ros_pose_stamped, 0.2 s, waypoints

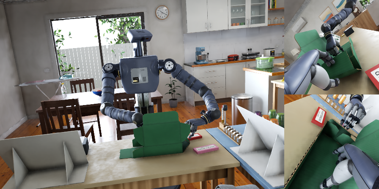R 505 98 29, 0 0 -100, -1 100 0, 65, tips 15 -7 124, 15 101 125, 6 44 74, -10 40 66, -21 39 59. L 478 278 81, 15 -51 -85, -24 81 -53, 46, tips 15 -16 125, 24 -77 126, 6 -77 125, -9 -40 66, -21 -39 60. Base. Camera 1851 113 659, -98 -6 -21, -4 99 -9
right_pose: {position: {x: 0.5045, y: 0.0979, z: 0.0290}, orientation: {x: 0.003, y: -1.000, z: -0.001, w: 0.002}}
right_gripper: {position: 0.0648}
right_thumb: {thumb_x: 0.0152, thumb_y: -0.0074, thumb_z: 0.1244}
right_index: {index_x: 0.0151, index_y: 0.1011, index_z: 0.1252}
right_middle: {middle_x: 0.0062, middle_y: 0.0437, middle_z: 0.0745}
right_ring: {ring_x: -0.0100, ring_y: 0.0402, ring_z: 0.0659}
right_little: {little_x: -0.0212, little_y: 0.0389, little_z: 0.0593}
left_pose: {position: {x: 0.4782, y: 0.2781, z: 0.0811}, orientation: {x: -0.139, y: 0.951, z: -0.274, w: 0.041}}
left_gripper: {position: 0.0455}
left_thumb: {thumb_x: 0.0150, thumb_y: -0.0164, thumb_z: 0.1248}
left_index: {index_x: 0.0241, index_y: -0.0768, index_z: 0.1256}
left_middle: {middle_x: 0.0061, middle_y: -0.0771, middle_z: 0.1253}
left_ring: {ring_x: -0.0095, ring_y: -0.0395, ring_z: 0.0660}
left_little: {little_x: -0.0214, little_y: -0.0390, little_z: 0.0597}
base: {forward: 0.0000, left: 0.0000, turn_left: 0.000}

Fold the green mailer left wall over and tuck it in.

right_pose: {position: {x: 0.5065, y: 0.0980, z: 0.0010}, orientation: {x: 0.002, y: -1.000, z: -0.001, w: 0.000}}
right_gripper: {position: 0.0641}
right_thumb: {thumb_x: 0.0151, thumb_y: -0.0072, thumb_z: 0.1244}
right_index: {index_x: 0.0157, index_y: 0.1005, index_z: 0.1253}
right_middle: {middle_x: 0.0062, middle_y: 0.0439, middle_z: 0.0740}
right_ring: {ring_x: -0.0104, ring_y: 0.0407, ring_z: 0.0652}
right_little: {little_x: -0.0205, little_y: 0.0390, little_z: 0.0587}
left_pose: {position: {x: 0.4783, y: 0.2741, z: 0.0651}, orientation: {x: -0.140, y: 0.936, z: -0.321, w: 0.048}}
left_gripper: {position: 0.0457}
left_thumb: {thumb_x: 0.0152, thumb_y: -0.0162, thumb_z: 0.1248}
left_middle: {middle_x: 0.0061, middle_y: -0.0772, middle_z: 0.1253}
left_ring: {ring_x: -0.0095, ring_y: -0.0397, ring_z: 0.0660}
left_little: {little_x: -0.0212, little_y: -0.0389, little_z: 0.0603}
base: {forward: 0.0000, left: 0.0001, turn_left: 0.000}
